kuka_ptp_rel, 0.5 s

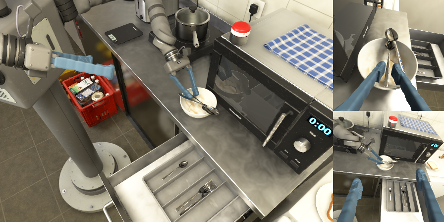R joints 80 49 -29 139 -127 106 -17, 419 -110 1283, 60 59 -54, 80 -49 36, 124. L joints 97 55 -115 113 -146 27 48, 628 154 972, 65 -50 -57, -61 -79 1, 15. Camera 726 -475 1660, -20 59 -79, 95 31 -1

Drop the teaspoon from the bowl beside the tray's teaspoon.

L: PTP_REL {A1 -0.31, A2 -0.04, A3 -0.07, A4 -0.21, A5 -0.54, A6 -0.30, A7 0.45}
L: GRIP(0.0)
